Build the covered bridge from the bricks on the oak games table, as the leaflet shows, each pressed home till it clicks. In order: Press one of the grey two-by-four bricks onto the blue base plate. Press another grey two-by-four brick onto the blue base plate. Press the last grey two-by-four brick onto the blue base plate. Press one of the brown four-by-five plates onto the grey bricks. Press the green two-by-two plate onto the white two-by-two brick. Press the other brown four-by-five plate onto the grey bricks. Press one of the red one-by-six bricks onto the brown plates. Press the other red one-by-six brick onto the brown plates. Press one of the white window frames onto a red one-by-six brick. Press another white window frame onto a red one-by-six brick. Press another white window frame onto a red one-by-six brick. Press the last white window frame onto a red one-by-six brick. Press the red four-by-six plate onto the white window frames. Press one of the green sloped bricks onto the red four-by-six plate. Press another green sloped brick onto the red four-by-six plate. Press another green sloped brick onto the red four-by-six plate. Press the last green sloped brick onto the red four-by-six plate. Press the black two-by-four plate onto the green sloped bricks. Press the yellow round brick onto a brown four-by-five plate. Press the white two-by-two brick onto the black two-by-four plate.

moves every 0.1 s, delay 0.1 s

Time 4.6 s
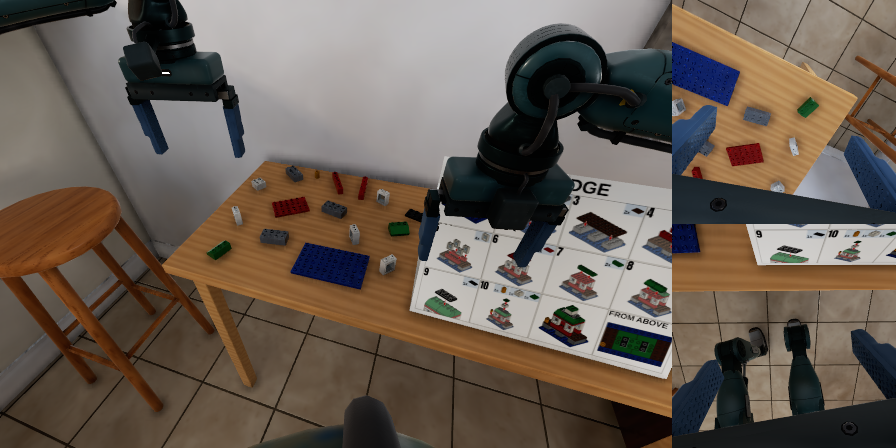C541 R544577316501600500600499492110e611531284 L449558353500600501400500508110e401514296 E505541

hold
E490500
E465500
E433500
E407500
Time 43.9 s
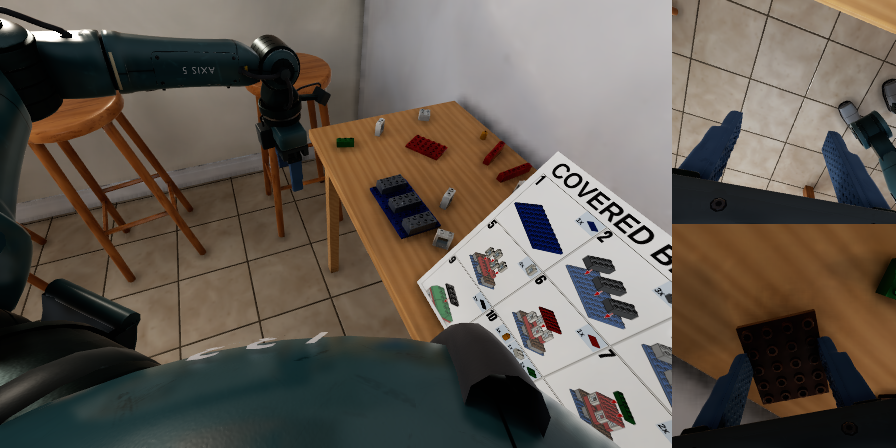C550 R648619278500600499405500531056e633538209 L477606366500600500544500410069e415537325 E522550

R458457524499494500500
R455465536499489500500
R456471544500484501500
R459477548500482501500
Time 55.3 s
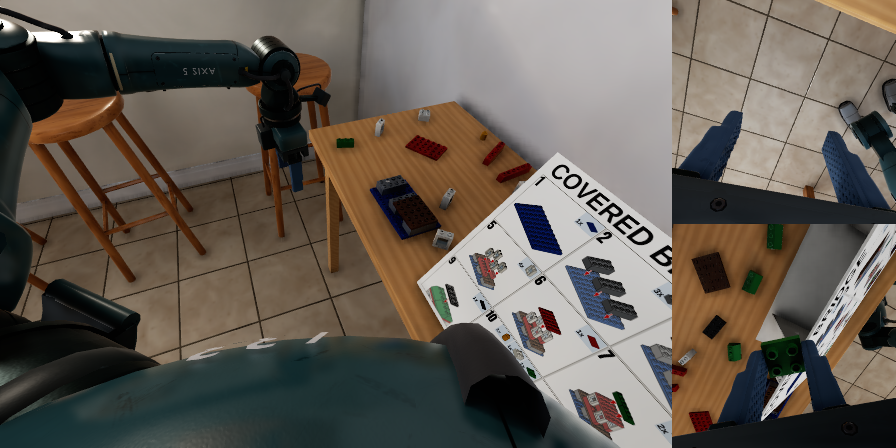C550 R591553301501600499449500414031e626518238 L477607366500600500544500410069e416537325 E522550

R494500507
hold
hold
hold
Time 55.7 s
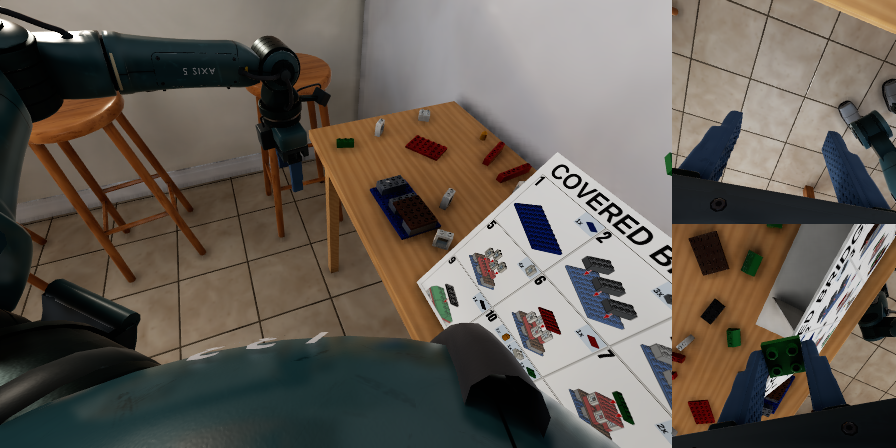C550 R587552307500600500449500414031e623516244 L477607366500600500544500410069e416537325 E522550

B501501495
B502502487
B504503476
B505505467
B506506457
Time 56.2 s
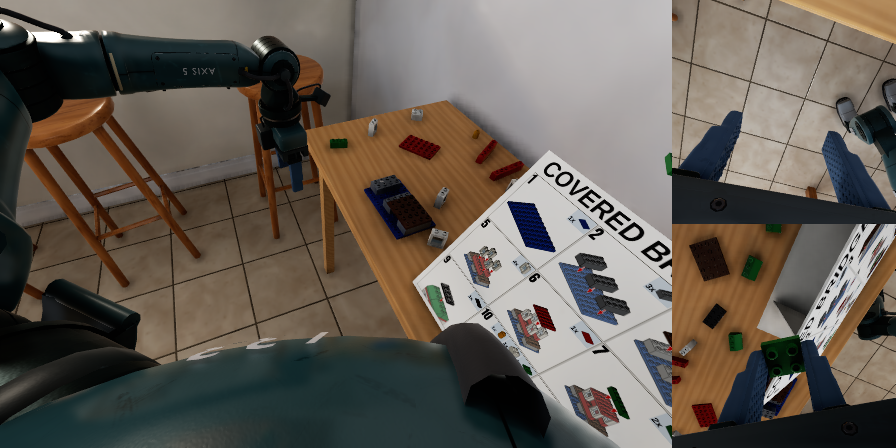C550 R587552306500600500449500414031e623516244 L477607366500600500544500410069e416537325 E522550

B508507449
B509508441
B510509434
B511510428
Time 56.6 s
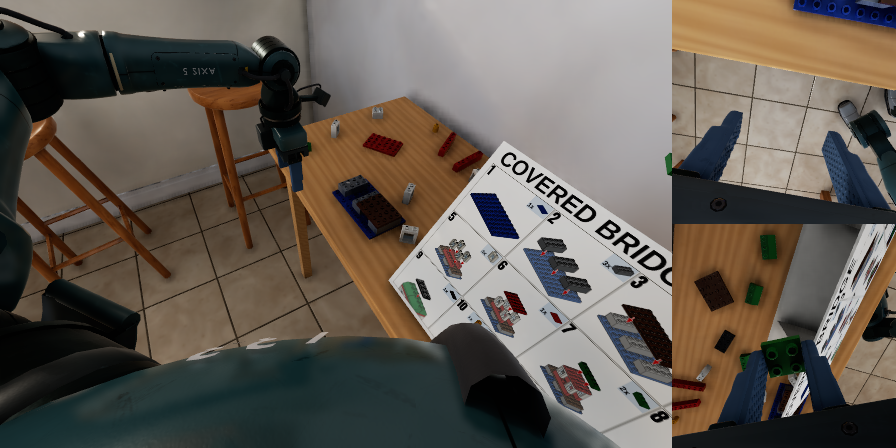C550 R587552306500600500449500414031e623516244 L477607366500600500544500410069e416537325 E522550

B512510424
B513511421
B513511418
B513511416
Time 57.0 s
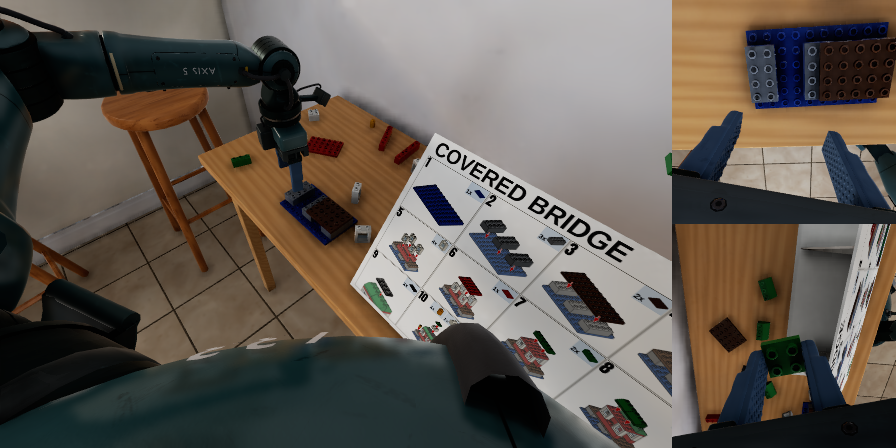C550 R587552306500600500449500414031e623517244 L477607366500600500544500410069e416537325 E522550

B513511417
B513511417
B513511420
B513510423
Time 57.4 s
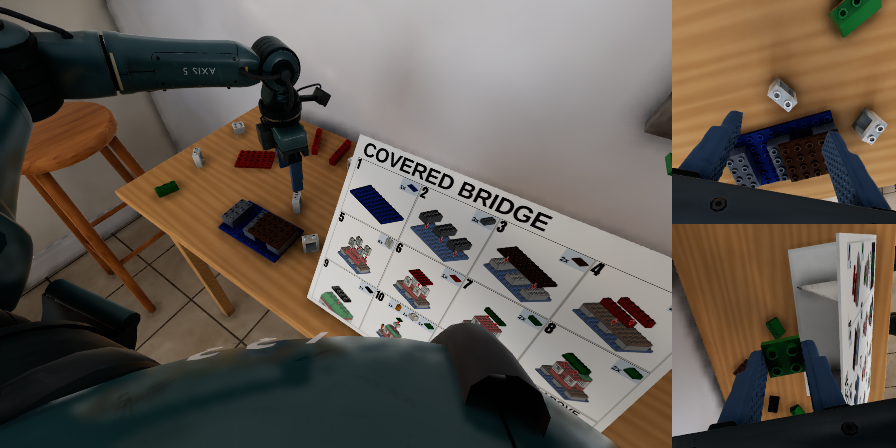C550 R587552306500600500449500414031e623517244 L477607366500600500544500410069e416537325 E522550

B511509428
B510509433
B509508441
B508507448
